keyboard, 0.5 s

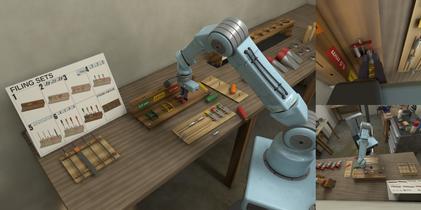R 116 748 999, 1 100 0, 64 -1 -76, 11. Camera 819, -1 63 77, 100 1 0

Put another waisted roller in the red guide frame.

> a1 f7 w4 j1 x11
